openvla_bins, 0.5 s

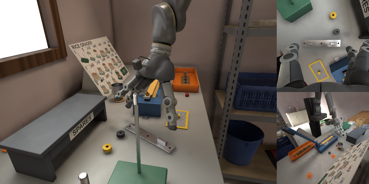R 31 61 528, -19 97 18, -69 -26 67, 152, tips 0 -92 176, 30 123 158, 0 90 178, -30 124 158. Base. Camera 356, -4 -92 -39

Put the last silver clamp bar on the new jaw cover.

130 159 135 124 120 128 255 128 128 128 128 128 128 128 128 128 128 128 128 128 128 128
